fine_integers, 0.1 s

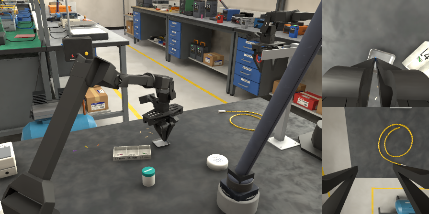R 394 -469 198, -4 1 -100, -1 100 1, 66. L 344 29 25, 0 0 -100, -25 97 0, 2. Camera -417 434 513, 82 -42 -40, -46 -89 1
39424,-46898,19834,219,-31023,-92,6600,34448,2885,2520,-3889,31170,-56,198

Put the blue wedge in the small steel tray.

39440,-46910,19847,215,-31026,-94,6600,34454,2874,1958,-3888,31163,-78,187
